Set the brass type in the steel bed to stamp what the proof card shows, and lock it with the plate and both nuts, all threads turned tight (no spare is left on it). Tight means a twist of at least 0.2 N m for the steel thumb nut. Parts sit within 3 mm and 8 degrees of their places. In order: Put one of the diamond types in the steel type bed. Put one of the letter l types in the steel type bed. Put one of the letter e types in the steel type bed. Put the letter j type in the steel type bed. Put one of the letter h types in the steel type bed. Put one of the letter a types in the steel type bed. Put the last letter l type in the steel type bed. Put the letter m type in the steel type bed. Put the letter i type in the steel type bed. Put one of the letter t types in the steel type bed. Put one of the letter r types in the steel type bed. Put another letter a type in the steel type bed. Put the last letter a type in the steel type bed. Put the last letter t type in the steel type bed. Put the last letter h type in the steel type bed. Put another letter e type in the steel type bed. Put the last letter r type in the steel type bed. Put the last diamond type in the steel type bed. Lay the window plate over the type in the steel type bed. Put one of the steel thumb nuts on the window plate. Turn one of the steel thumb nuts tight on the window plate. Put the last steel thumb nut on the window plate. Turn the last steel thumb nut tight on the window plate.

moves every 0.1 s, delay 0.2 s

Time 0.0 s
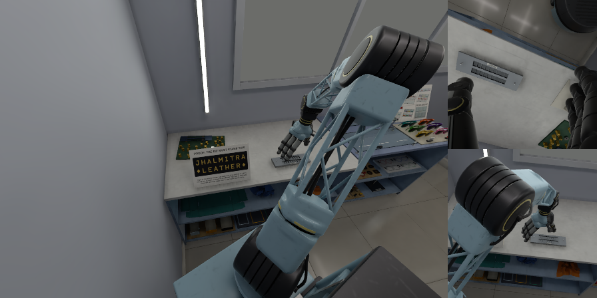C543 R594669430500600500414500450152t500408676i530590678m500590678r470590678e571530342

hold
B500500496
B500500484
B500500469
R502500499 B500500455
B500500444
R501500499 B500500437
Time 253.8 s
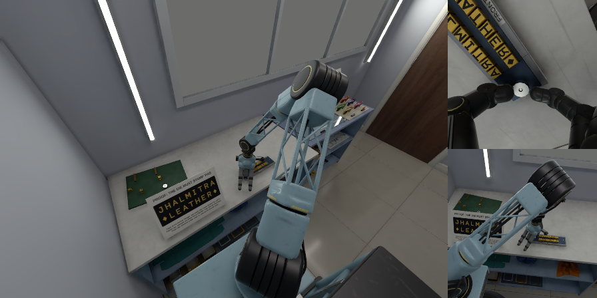C543 R529722430500600505497505400022t500476658i530624657m500521660r470624658e564556376

R500500501499486500500i500501500m500496499r500499500
R499500499501507501500t500501500i500501499m500500501r500500499
R499500498502525501500m500499500r500501500
R499500498503536501500t500506497i500498502m500491496r500498502
R499500499503541501500t500512494i500496503m500482490r500496504
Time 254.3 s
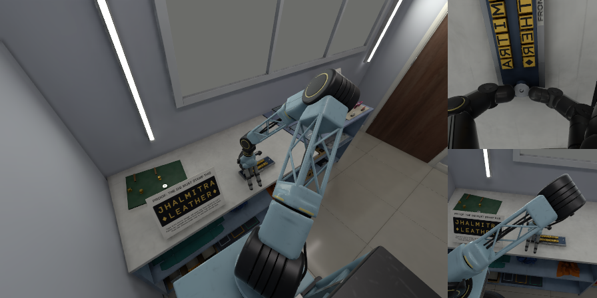C543 R529722431499600502537502407019t500477658i530625657m500519659r470623658e572561375

R499500499502543500500t500514492i500493505m500481489r500493506e469487504
R499500500500544500500t500512494i500491507m500484492r500492506
R500500500500547500500t500509495i500492506m500489495r500492506
R500500499500549500500t500508496i500492505m500490496r500492506
R500501499499552500500i500492505m500491496r500492505
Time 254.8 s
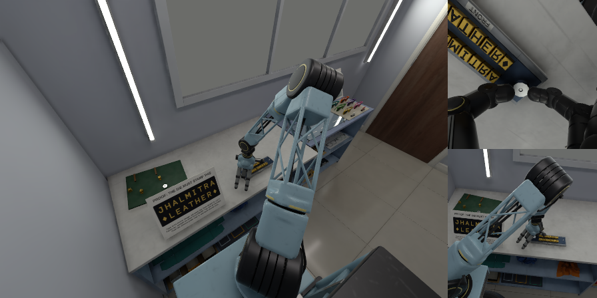C543 R528722431502600506456506411018t500477659i530614665m500518659r470616663e553553378

R500501499499554500500t500507496i500492505m500492496r500492505
R500501499499555500500t500507497i500492505m500493497r500492505
R500501499500556500500t500506497i500493504m500494497r500492505
R501501498500556500500r500492505
R501501498500555501500r500492504
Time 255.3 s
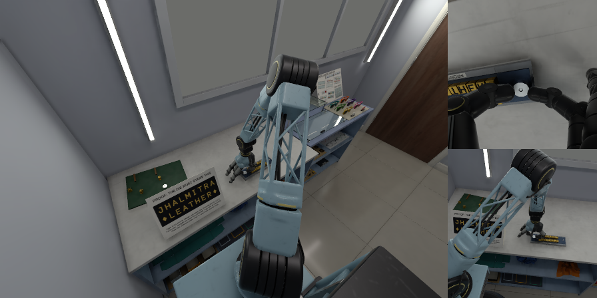C543 R528722431506600501403506478018t500477659i530603673m500518659r470606670e541551380

R501501498501555503500i500498501
R501501498502556504500t500506497m500492497
R500501497503556504500t500506497m500490496r500498501
R500501497504555503500i500499500
R500501498503535501500t500503499m500495498
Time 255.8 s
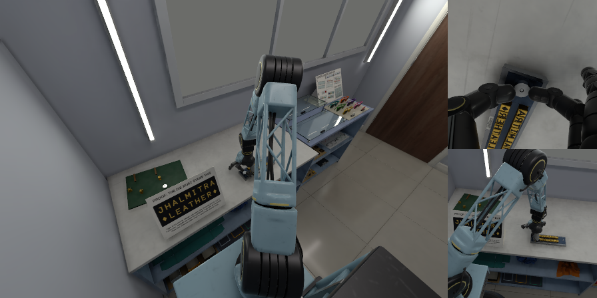C543 R528722431501600499433502574018t500478658i530599675m500519660r470596676e531550381

R499501498501508500500t500499500i500501500m500500499r500501500
R499502499498479499500
R499501499496457498500t500498500m500501499
R499501499496446497500t500498500m500501500
R499500499496443496500t500498500
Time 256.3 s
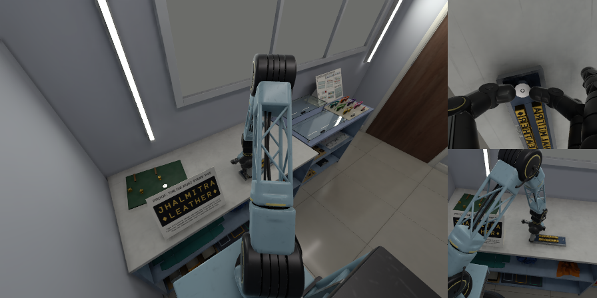C543 R529722431500600501458499591019t500478658i530599675m500520659r470596676e530550380

R499500500498444497500
R499500500499445498500
R500500499500445499500i500511493r500513493
R500500499500444499500i500517489r500518489
R500500500500445500500i500517488r500519487
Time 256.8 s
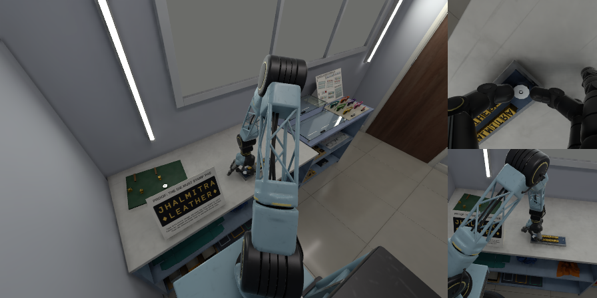C543 R528723431506600499401506509022t500476658i530599675m500521660r470597676e538551380

R501499499500445500500i500513490r500512491
R501500499501446500500t500501500i500509493r500510492
R500500500501448500500i500507495r500507494
R500500500500451501500r500505496
R501499500499454501500
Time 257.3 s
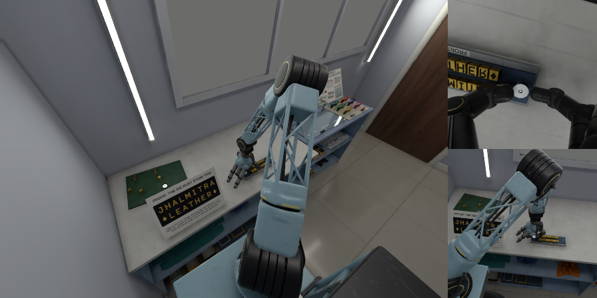C543 R528723430505600504434506425022t500476658i530619661m500521660r470618662e549552378

R502500500499456500500
R501500501499458500500i500501499
R500500501497460500500
R501500501497466499500i500502498r500501499
R501500500498481500500i500503497
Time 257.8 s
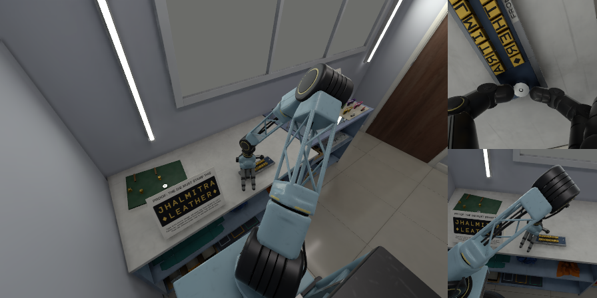C543 R529722430500600504523504403021t500476658i530622659m500521660r470623658e571560375

hold
hold
Ri500504496
R499500500501502500500i500503497m500498501r500501500
R499500500501506500500t500503499i500502498m500497499r500500501
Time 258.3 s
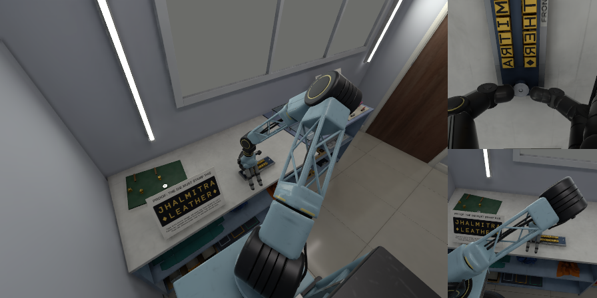C543 R529722431499600501546501411021t500476658i530622660m500521660r470624657e574563375

R499500500501513500500t500501500i500503497m500500501r500501500
R500500499502525501500m500499500
R499500499503535501500t500506497i500501499m500490496r500497502
R499500499503540500500t500511495i500497502m500483491r500493506e470484503
R499500499501543500500t500512494i500493505m500483491r500493506
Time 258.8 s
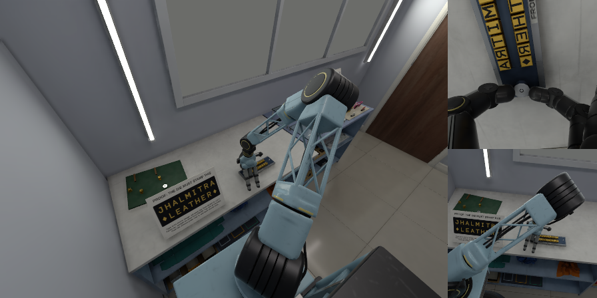C543 R528723430499600504519504402019t500477658i530621660m500519660r470624657e567558376

R499500499500544500500i500493505m500484492r500492506
R499500499500546500500t500511494i500496503m500486493r500492506
R499501499500549500500t500509495i500499501m500488494r500492506
R499501499499552500500m500490495r500492505
R499501499499554500500t500507496i500501499m500491496r500492505
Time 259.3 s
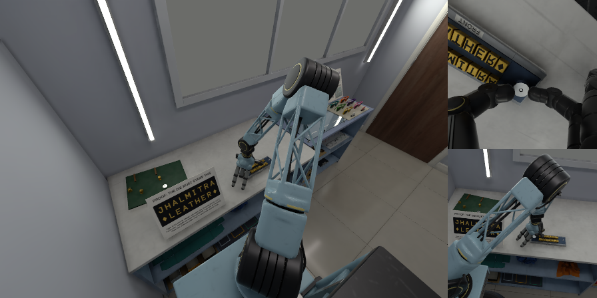C543 R528723431503600506448506415018t500477659i530608670m500518660r470615665e554553378

R500501499499555500500m500492496r500492505
R500501499500556500500m500492497r500492505
R500501499500556501500t500506497i500497502m500493497r500493504
R500501498500556501500i500495503r500496502
R500501498500556503500
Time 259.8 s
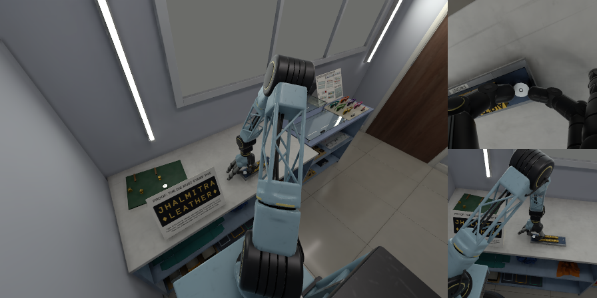C543 R528722431506600500400506499018t500477658i530608670m500518660r470603673e538551380

R500501498502555504500i500498501r500498501
R500501497504555503500t500506497i500498501
R500501497504555503500
R500501498503536502500t500502499i500499500m500496498
R500501498501508501500t500499500i500501500m500499500r500501499
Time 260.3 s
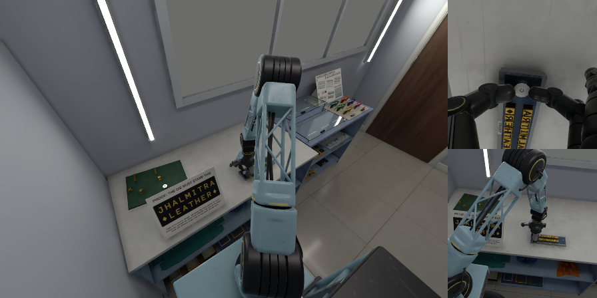C543 R528722432500600500449500586018t500478658i530603673m500519660r470598675e530550380

R500501499498479499500t500498500m500500499
R499501499496457498500m500501500
R499501499496446497500t500497500r500501500
R499501500496444496500t500499500i500501499m500501500
R499500500498444496500t500499500i500502499
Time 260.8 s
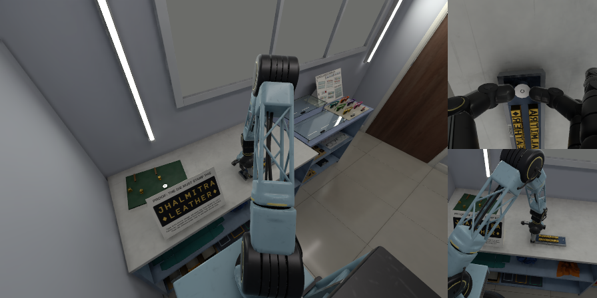C543 R528723431501600500441501580020t500477658i530604673m500520660r470598675e532551381

R499500499499444498500i500503498
R500499499500445499500i500514490m500501500r500512493
R500500499500445499500i500512492r500515491
R500500500500445500500t500501500i500517487r500515490
R501500499500445500500r500511492
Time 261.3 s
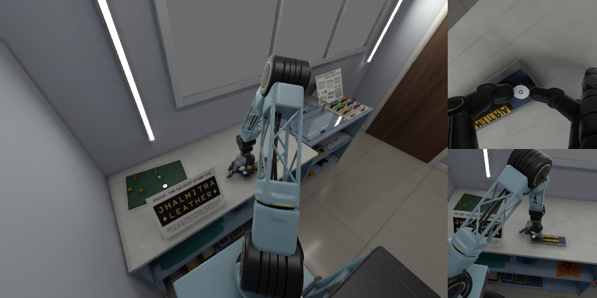C543 R528723431506600500400506498022t500475658i530605672m500521660r470601674e538551380

R501500499501447500500i500509492r500509492
R500500500501450500500r500508493
R500499500500453501500i500503497r500506495
R501500500499455501500i500502499
R502500500499457500500
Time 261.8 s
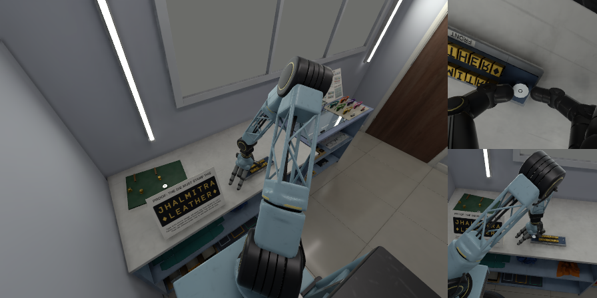C543 R528723430504600505448507415023t500476658i530622659m500522660r470620661e553553378

R501500500499459500500
R500500500498460500500
R501500501497464499500t500502500i500500499m500498500r500500499
R500500501498482500500t500502499i500500499m500497499
R499500500500503501500t500507497i500496503m500489495r500498502e503501499
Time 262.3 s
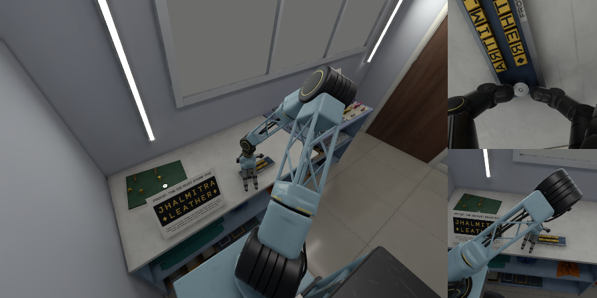C543 R529723430500600503527503404023t500476658i530624657m500522660r470624658e571560376

R499500499502523501500t500513493i500495504m500480489r500494505e488492500
R500500499503535501500t500516491i500493505m500477486r500492506
R499500498503540500500t500513493i500492506m500481490r500492506
R499500499502542500500i500492506r500492506
R499501499500544500500t500512493i500493505m500484491r500492505
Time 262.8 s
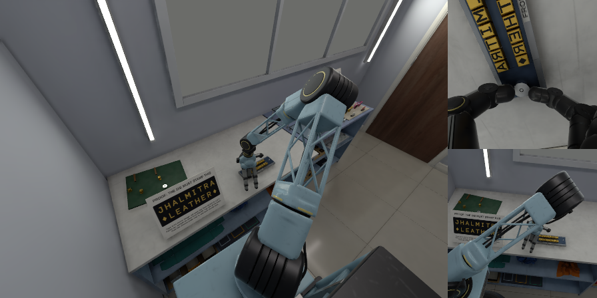C543 R528722431499600504514504401018t500477658i530619661m500519659r470618662e569559375

R499501499500546500500t500511494i500492505m500486493r500492505
R499501499499549500500t500510495i500492505m500488494r500492505
R499501499499551500500t500509495i500493504m500489495r500492505
R499501499499553500500i500493504m500490495r500492505
R499501499500555500500t500508496i500494504r500491504
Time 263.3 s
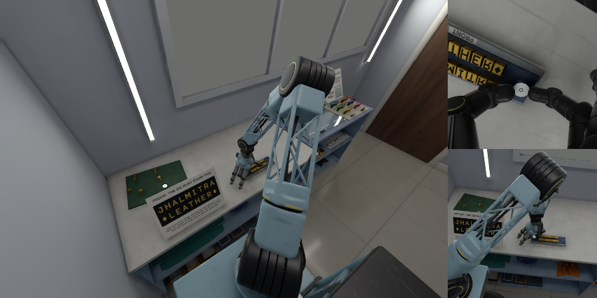C543 R528722431504600504428506431018t500477658i530606670m500518659r470606670e548552379

R499501499500556500500i500495503m500491496r500493503
R500501499499556500500i500494503r500495502
R500501499499556501500t500507496i500494503
R500501498501555502500
R500501498503555503500m500491496
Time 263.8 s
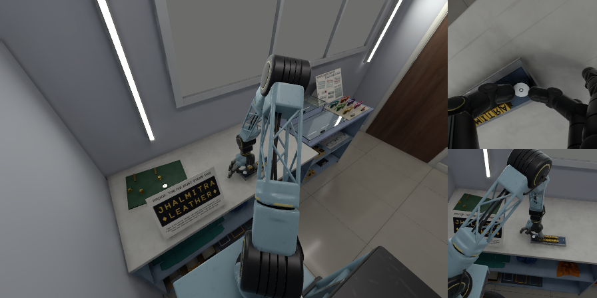C543 R528722431506600499401506516018t500477658i530599674m500519659r470596675e536551380

R500501497504556504500
R500501497504556504500
R500501498503540502500t500503499m500495498
R499501498501513500500t500499501m500499500
R499501499499485499500m500500499
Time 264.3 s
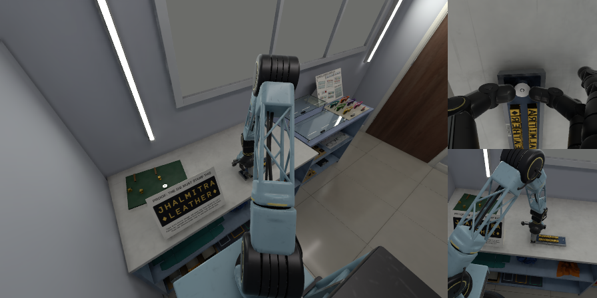C543 R529722431499600502465498594018t500478658i530594676m500520660r470595676e529550380

R498501499496460499500t500498500
R499501499495446497500t500498500m500501500
R499500500496443496500t500498500m500501500
R499500500498443496500
R500500499499444498500i500507496r500507497
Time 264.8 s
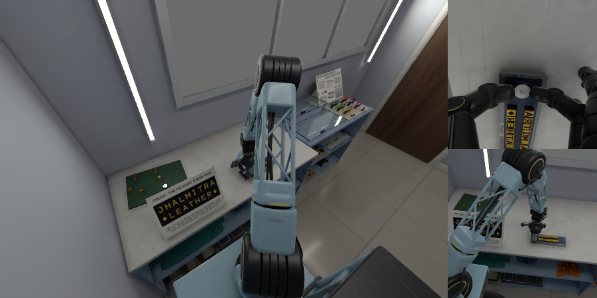C543 R528722431501600499435502576020t500477658i530594676m500520659r470595676e531551381

R500500499500444499500i500517491r500516492
R500500499500444500500i500517491r500517491
R499499500500444500500i500516490r500516490
R501500500501446500500t500501500i500514489r500514490
R501500499501447500500i500511491r500511491
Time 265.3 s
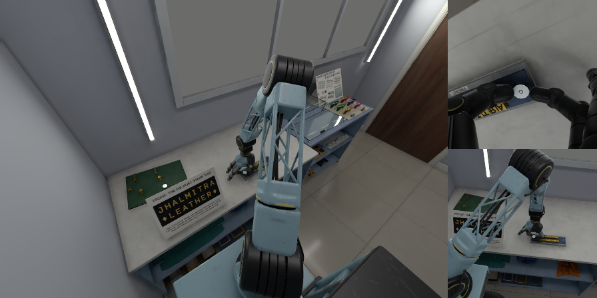C543 R528723431506600501402506479022t500476658i530608669m500521660r470608670e540551380

R500500499500449500500i500508494r500507494e536507495
R500499500500455500500i500505496m500498501r500504496
R501500500500471500500m500496500
R500500500500487501500m500495500
R499500500500496501500m500495500
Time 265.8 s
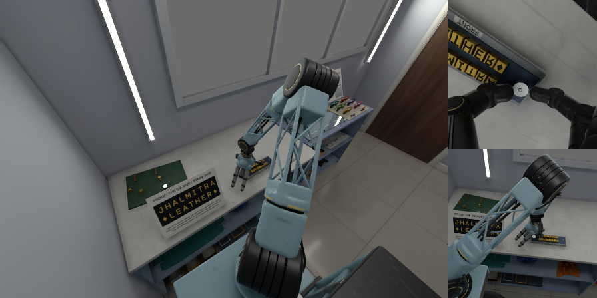C543 R528722430502600506467506406021t500476658i530624657m500520660r470623658e558555377

Rm500499500
Rt500504498i500502498m500496498r500498502
Rt500505498i500501499m500495498r500496504
R501500500500503500500i500501499m500494497r500495504
R500500500500515500500t500505498i500501499r500494505
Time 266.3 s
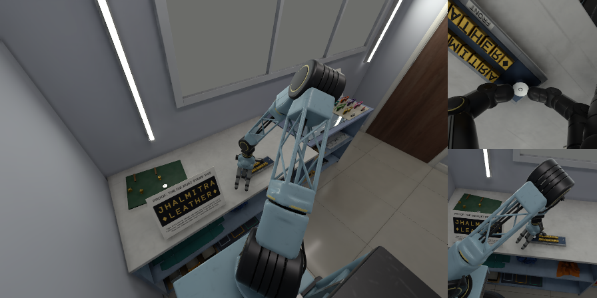C543 R528722430501600506474506404018t500476659i530620661m500517660r470624658e560555377

R500501499500526500500t500506497i500501499m500493496
R500501500500531500500i500501499m500492496r500496503
R500501500500531500500
R500501499500531500500t500507496i500501499m500490495r500496503
R500501499500531500500
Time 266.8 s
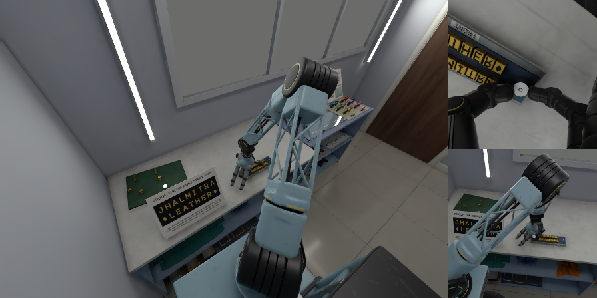C543 R528722431503600505444506417018t500476659i530617664m500518660r470617663e554553378

R500501499499532500500
R500501499499532500500t500509495i500502498m500488494r500497502
R500501499500531500500
R500500500500531499500
R500500501500531499500t500510495i500503497m500487493r500498502
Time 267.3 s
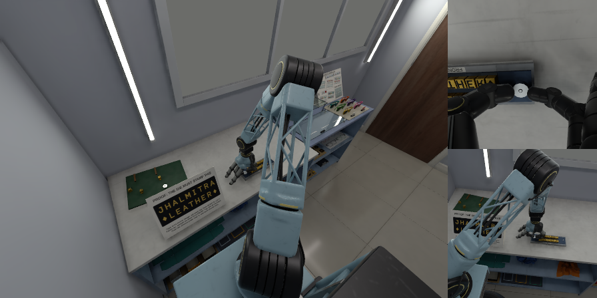C543 R528723431505600502406506467017t500476658i530613666m500517660r470612667e542551380

R500500501500531500500
R500500501500531500500t500511495i500504497m500485493r500497502
R501500500500531500500t500511494i500504497m500484492r500500499
R501501500500531501500
R501501500501532502500t500512493m500482490r500498501
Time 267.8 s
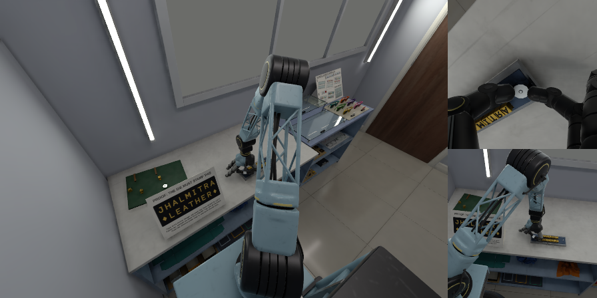C543 R528722431506600499403506525017t500477659i530611668m500517660r470609669e534551381

R502501501501532502500
R502501500502532502500t500513493i500502498m500480489r500495503
R502501500502531502500
R502501499502531502500i500502498m500479488r500497502
R502501499502532502500t500513492i500503498r500497502
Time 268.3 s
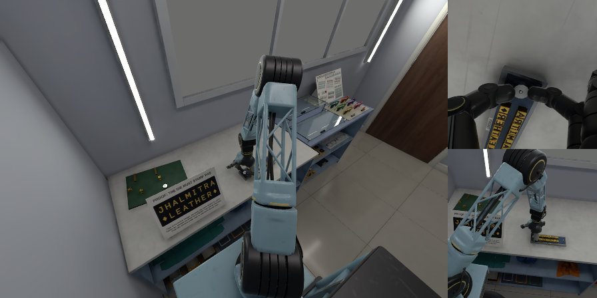C543 R528722431502600499429503570017t500477658i530611668m500518660r470607670e532551381

R503501499503530502500t500514492m500477487
R505501500502523501500
R506501500501515500500t500515491i500502498m500476485r500498501
R506501500501512500500
R508501499501512500500t500515491i500501499m500475484r500497501
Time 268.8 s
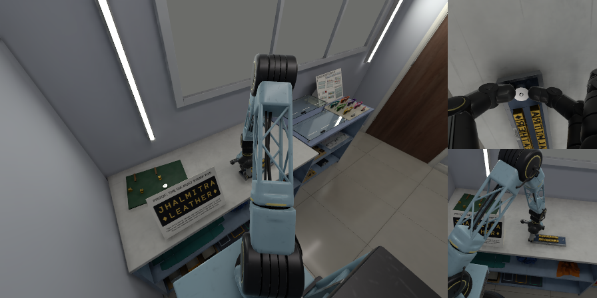C543 R527722431499600503476497597017t500478658i530610669m500518661r470603672e527549380

R501500500500497500500 B500500500
R501500500499492500500t500516490i500504497m500473483r500497501
hold
Ri500503498m500473482r500498501
Rt500517489m500472482r500498501
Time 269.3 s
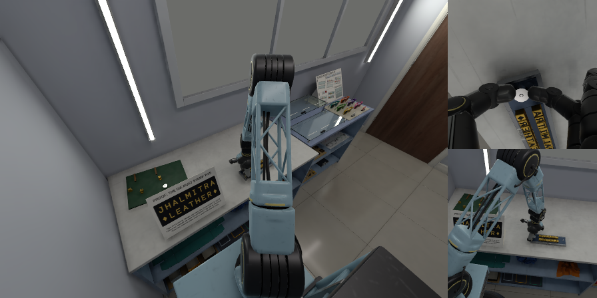C543 R526722431499600503479497598016t500478658i530606671m500518661r470599674e526549380

R503500500500501500500
R506501500501506500500t500518489i500503498m500472481r500497502
R509501499501511500500
R510501499501514500500
R509501499501513500500
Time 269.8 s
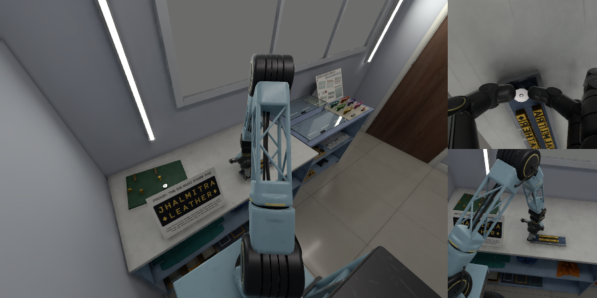C543 R527722431499600503483497598016t500478658i530606672m500518661r470597675e526549380

R509501499501508500500
hold
R510501499
hold
R500500500500500500500 B500500500
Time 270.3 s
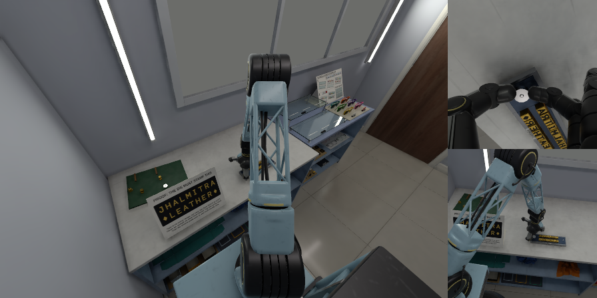C543 R527722431500600505498495600016t500479658i530606672m500518661r470595676e525549380

hold
hold
hold
R500500500500500500500 B500500500
hold
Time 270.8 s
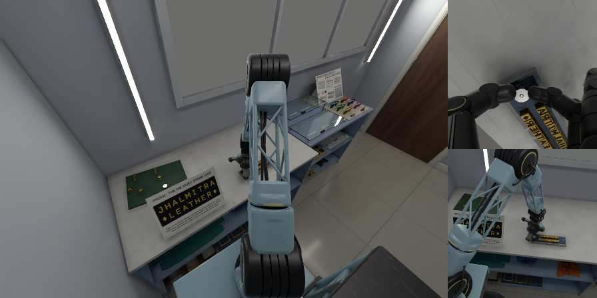C543 R527722431500600505497495600016t500479658i530606672m500518661r470595676e524549380

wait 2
Rt500514491i500502499m500476485
Rt500506497i500501500m500490495
Rt500499500m500500501
Rm500501500
Rt500499500
Rt500498500m500502500
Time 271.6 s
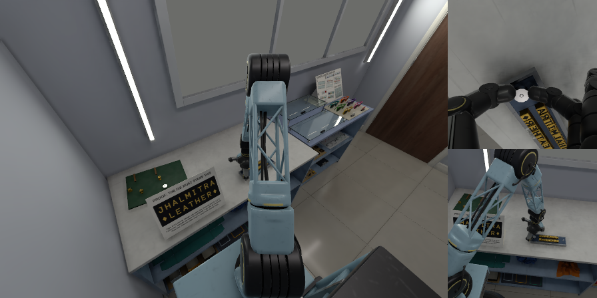C543 R527722431500600505497495600017t500478658i530606672m500518661r470595676e524549380

Rt500497500i500506496m500504500r500510495
Rt500496500i500507495m500505500r500517491
Ri500513490m500504499r500523486
Ri500509493m500502499r500516489
Ri500508494r500511492
Ri500506495r500507494
R500499500i500505496r500506495
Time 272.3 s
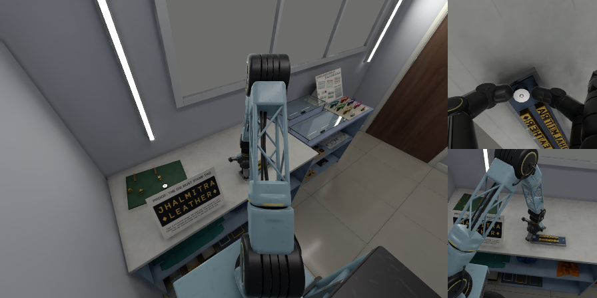C543 R527722431500600505497495600026t500474658i530613667m500524660r470617664e524549380

R504495499500501500500i500505496
R507490499500502500500t500501500i500506495
R506484499
R501480500t500502500i500505495m500499500
R492484504t500502499i500504496m500497499r500499500
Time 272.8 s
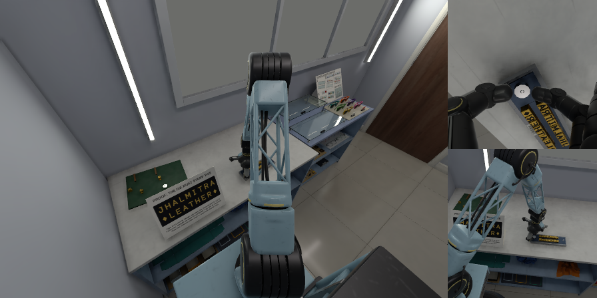C543 R529719431500600505499495600026t500474658i530620661m500524660r470625657e524546377

R481492508t500501500i500505496m500499500r500500499
R463497513i500503497r500501499
R448498517499499499500i500505496
R438499516i500502498
R434500512499499500500
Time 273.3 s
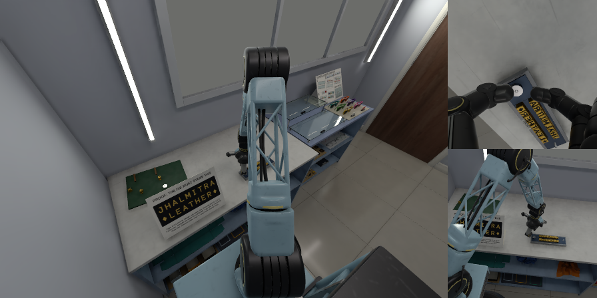C543 R517714435499600505499495600023t500475658i530623659m500522660r470625656e514545376

R433500506
R433500502500499500500
R432500497500499500500
R433500492499499500500
R435500487
